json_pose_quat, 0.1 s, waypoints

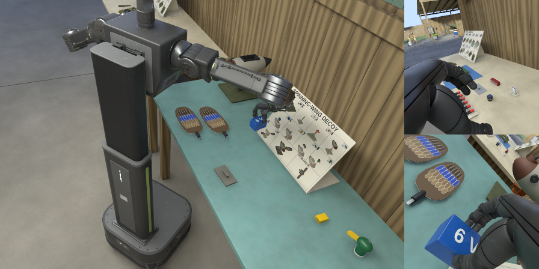R 363 -412 948, 1 0 -100, 47 88 1, 39, tips 12 11 104, 20 62 105, 6 63 105, -9 36 47, -18 35 42. L 547 429 1085, 57 -22 -79, -66 -69 -29, 50, tips 12 -7 104, 20 -70 105, 6 -70 105, -8 -34 55, -18 -33 50. Base. Camera -805 -747 1888, 65 35 -67, 54 -84 8
{"right": {"position": [0.363, -0.412, 0.948], "rotation": [0.003, 0.245, 0.970, 0.003], "gripper": 0.039, "thumb": [0.012, 0.011, 0.104], "index": [0.020, 0.062, 0.105], "middle": [0.006, 0.063, 0.105], "ring": [-0.009, 0.036, 0.047], "little": [-0.018, 0.035, 0.042]}, "left": {"position": [0.547, 0.429, 1.085], "rotation": [0.022, -0.860, 0.394, -0.323], "gripper": 0.050, "thumb": [0.012, -0.007, 0.104], "index": [0.020, -0.070, 0.105], "middle": [0.006, -0.070, 0.105], "ring": [-0.008, -0.034, 0.055], "little": [-0.018, -0.033, 0.050]}, "base": [0.000, 0.000, 0.000]}

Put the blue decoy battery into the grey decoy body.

{"right": {"position": [0.361, -0.412, 0.950], "rotation": [0.001, 0.249, 0.969, 0.002], "gripper": 0.024, "thumb": [0.014, 0.033, 0.100], "index": [0.019, 0.051, 0.103], "middle": [0.005, 0.051, 0.102], "ring": [-0.009, 0.035, 0.048], "little": [-0.018, 0.034, 0.043]}, "left": {"position": [0.546, 0.429, 1.086], "rotation": [0.023, -0.861, 0.390, -0.325], "gripper": 0.049, "thumb": [0.012, -0.008, 0.104], "index": [0.019, -0.070, 0.105], "ring": [-0.008, -0.034, 0.056], "little": [-0.017, -0.033, 0.049]}, "base": [0.025, 0.042, 0.142]}
